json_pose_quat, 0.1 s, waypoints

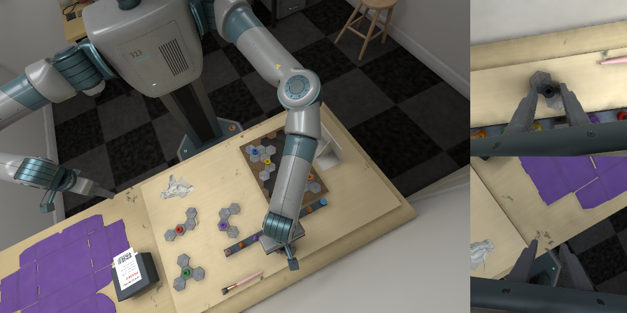R 358 -423 977, 0 0 -100, -65 -76 0, 42. L 803 86 872, 20 0 -98, -1 -100 0, 42. Base. Camera 778 36 1700, -40 5 -91, 43 89 -14
{"right": {"position": [0.358, -0.423, 0.977], "rotation": [0.000, -0.939, 0.344, -0.001], "gripper": 0.042}, "left": {"position": [0.803, 0.086, 0.872], "rotation": [0.001, -0.995, 0.003, -0.103], "gripper": 0.042}, "base": [0.000, 0.000, 0.000]}

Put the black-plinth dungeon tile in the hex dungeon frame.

{"right": {"position": [0.359, -0.423, 0.977], "rotation": [0.000, -0.938, 0.346, 0.000]}, "left": {"rotation": [0.000, -0.995, 0.003, -0.097], "gripper": 0.002}, "base": [0.000, -0.001, 0.000]}
